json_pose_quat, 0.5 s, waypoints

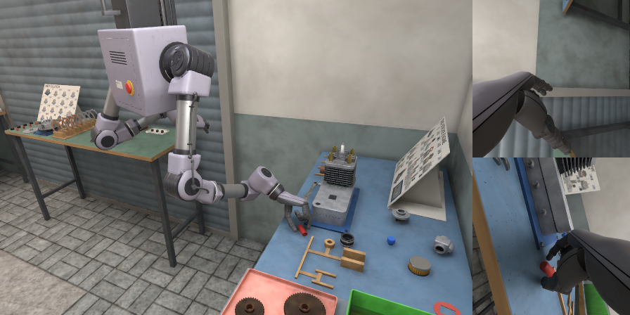R 265 -462 17, -24 -51 -83, 77 -62 15, 20, tips 14 22 124, 23 70 125, 5 44 74, -11 40 66, -27 38 59. L 344 282 170, 24 63 -74, -96 26 -9, 96, tips 15 12 123, 26 -105 124, 5 -106 125, -16 -106 122, -40 -102 103. Base. Camera -464 -997 707, 58 70 -42, 75 -66 -6
{"right": {"position": [0.265, -0.462, 0.017], "rotation": [0.189, 0.872, 0.391, -0.225], "gripper": 0.020, "thumb": [0.014, 0.022, 0.124], "index": [0.023, 0.070, 0.125], "middle": [0.005, 0.044, 0.074], "ring": [-0.011, 0.040, 0.066], "little": [-0.027, 0.038, 0.059]}, "left": {"position": [0.344, 0.282, 0.170], "rotation": [0.311, -0.578, 0.731, 0.187], "gripper": 0.096, "thumb": [0.015, 0.012, 0.123], "index": [0.026, -0.105, 0.124], "middle": [0.005, -0.106, 0.125], "ring": [-0.016, -0.106, 0.122], "little": [-0.040, -0.102, 0.103]}, "base": [0.000, 0.000, 0.000]}

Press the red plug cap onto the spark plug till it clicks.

{"right": {"position": [0.264, -0.462, 0.015], "rotation": [0.188, 0.872, 0.392, -0.224], "gripper": 0.012, "thumb": [0.015, 0.028, 0.124], "index": [0.022, 0.064, 0.125], "ring": [-0.012, 0.040, 0.066]}}
